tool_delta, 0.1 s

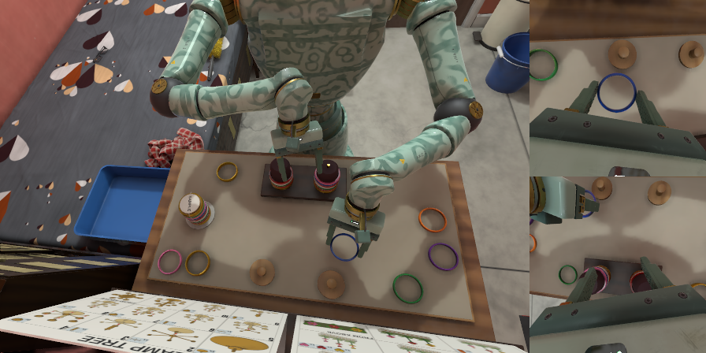R 15 624 339, 8 91 -41, -98 1 -17, 78. L 109 703 172, -18 90 -39, -91 0 41, 67. Base. Camera 785, -11 88 47, 99 12 0

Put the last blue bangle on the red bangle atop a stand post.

R509556517495500510500 L484544475498499503495 B500500500
